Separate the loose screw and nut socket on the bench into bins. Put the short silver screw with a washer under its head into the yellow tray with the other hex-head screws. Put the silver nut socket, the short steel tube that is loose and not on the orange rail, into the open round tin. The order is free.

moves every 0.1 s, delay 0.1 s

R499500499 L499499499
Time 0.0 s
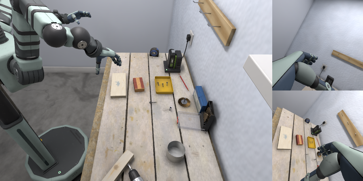C545 R471611406500600500572500569080t513490603i518589604m503590605r489590602e406550419 L419617543580508440440529425081t513510603i518411604m503411605r489410602e307591553

Rm500499500
Ri498500500m500484499r500491501
Ri496500500m500463488r500464495
Ri496500500m501452468r502446473
Ri497500500m502463463r502456456
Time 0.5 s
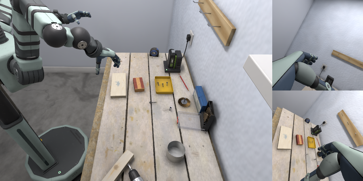C545 R471612406499600500572500569069t513490603i514589604m504553594r489555597e406550419 L419617543580509440440529425081t513510603i518411604m503411605r489410602e307591553

Rm502483472r502479460
hold
Rm500499494
Rm500500496r500500497
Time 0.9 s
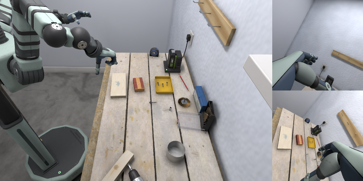C545 R471612406499600500572500569060t513489603i513589604m505536565r491534557e406550419 L419617543580509440440529425081t513510603i518411604m503411605r489410602e307591553

R499501499 L499502499
R499507499e500509501 L499508499e501509500
R499516499e500518500 L499515500e501517500
R499522500e501522501 L499522500e501522500
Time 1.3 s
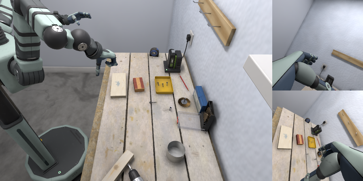C545 R471615405499600500572500569061t513489603i513589604m505537563r491534556e406554419 L419621543580509440440529425081t513510603i518411604m503411605r489410602e307595554

R499526500e502522502 L499526499e503525502
R499525499e502521502 L499525499e503524502
R499520499e501520501 L499520499e502521501
R499517499e500520500 L499517499e501519500
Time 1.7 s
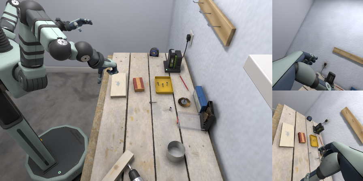C545 R471626406500600500572500569061t513489603i513589604m505537563r491534556e407563420 L419632543580508440440529425081t513510603i518411604m503411605r489410602e307605554

R499518499e500521500 L499518499e501520500
R499520499e501521501 L499519499e501521500
R499519500e500520501 L499518499e501520500
R499513500e498519499 L499513500e499517499
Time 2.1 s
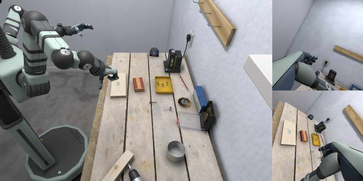C545 R471635406499600500572500569061t513489603i513589604m505537563r491534556e407573420 L419640543580508440440529425081t513510603i518411604m503411605r489410602e307614554

R499505499e498512499 L499506500
hold
hold
hold
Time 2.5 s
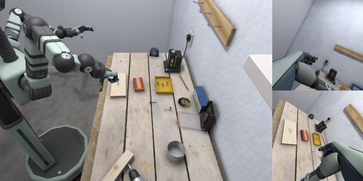C545 R471636406500600500572500569061t513489603i513589604m505537563r491534556e406575419 L418642543580508440440529425081t513510603i518411604m503411605r489410602e306616553

hold
R505503500502503498500t500501500i500499500e500499499
R512506499503506496500t500505501i500496501e502500499
R519510499505510494500t500508501i500493501
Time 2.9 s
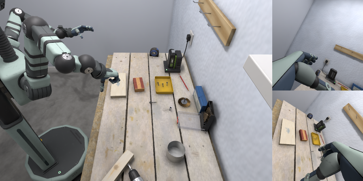C545 R474637406503600503575496566058t513491604i513587604m505537563r491534556e406575419 L419642543580508440440529425081t513510603i518411604m503411605r489410602e307616554

R525513500507513492500t500510501i500491501
R528515501507514491500t500511500i500489500
R530515500507515492500t500511500i500489500
R531515500508516492500t500511500i500489500
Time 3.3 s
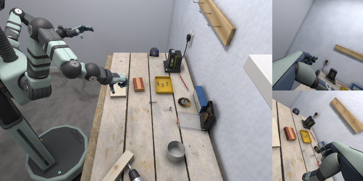C545 R489645406517598512587479544037t513505604i513573605m505537563r491534556e412578420 L419642543580509440440529425081t513510603i518411604m503411605r489410602e307616554

R532516500508516492500t500511500i500489500
R533517501508516493500t500511500i500489500
R535517502508517494500t500510499i500490499m500500499r500500499
R536518502508517496500t500497500i499500500m500500499r501500500
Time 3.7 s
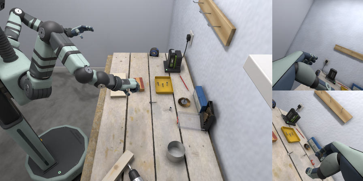C545 R503651407529594517592468521020t513516604i513561605m505537562r491534555e421582422 L419642543580509440440529425081t513510603i518411604m503411605r489410602e307616554

R537518502508517498500t500497500i499500500m499500500
R538517502509517500500t500500501i500500501m500500501
R539517502509516503500t500512498i501489498m500500499r500500499
R539517502509515506500t502530492i504473491m500500498r499500498
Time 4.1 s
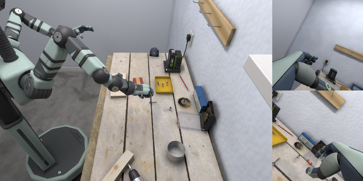C545 R520659408532592522595468493018t513517605i513559605m505536562r492534555e431590425 L419642543580509440440529425081t513510603i518411604m503411605r489410602e306616554

R537516501509514509500t500501500i500501500m500500501r499500500
R536516501509514510500m500500501
R535517502508513510500
R531520504508514509500
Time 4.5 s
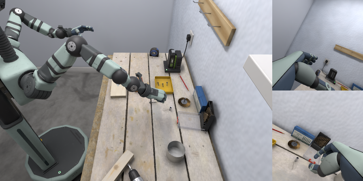C545 R538669409522593529594487468016t513520604i513559605m505537562r491534555e441600422 L419642543580509440440529425081t513510603i518411604m503411605r489410602e306616554

R527524506509515508500
R521527508508515505500
R515528509507515503500
R509523508505512501500
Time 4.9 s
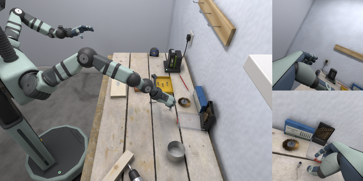C545 R548681412522591535585500447017t513518605i513560605m505537562r491534555e449612420 L419642543580509440440529425081t513510603i518411604m503411605r489410602e306616554

R504516506503508500500
R500508504
hold
hold
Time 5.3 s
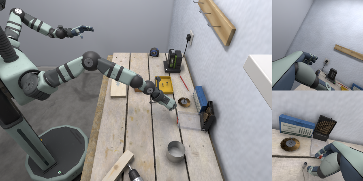C545 R548685414524590535582500443017t513518605i513560605m505537562r491534555e451615421 L419642543580509440440529425081t513510603i518411604m503411605r489410602e306616554

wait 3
R498498500
hold
R498498499
hold
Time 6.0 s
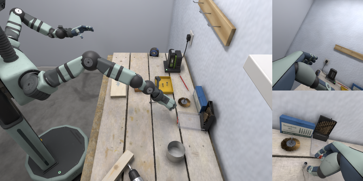C545 R548684414524591535582500443017t513518605i513560605m505537562r491534555e450615421 L419642543580509440440529425081t513510603i518411604m503411605r489410602e306616554

hold
R500506503
R502512506
R503515506
R503514505
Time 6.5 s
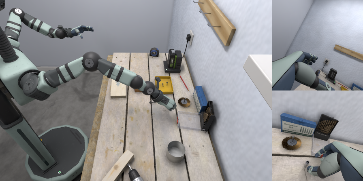C545 R549688415524591535582500443017t513518605i513560605m505537562r491534555e452618422 L419642543580509440440529425081t513510603i518411604m503411605r489410602e306616554

R502513505
R501510504
R500505502
hold
